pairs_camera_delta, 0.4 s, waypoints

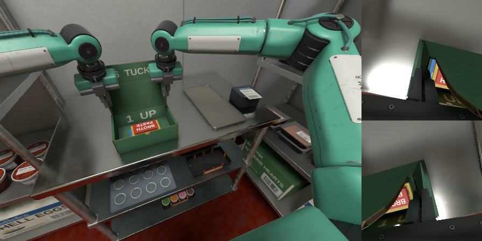R -60 -111 580, -9 59 80, 96 -16 22, 2. L -262 -61 520, -9 60 79, 91 -28 32, 2. Base. Head -18 40. Camera 466, 0 -76 -65

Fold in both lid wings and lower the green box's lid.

R: position x=+16 y=+56 z=+2 rotation rx=+25.7 ry=-7.2 rz=+5.8 grip=-2 | L: position x=+12 y=+58 z=+1 rotation rx=+25.6 ry=-5.6 rz=+9.4 grip=-2 | base forward=+0 left=+0 turn_left=+0.0
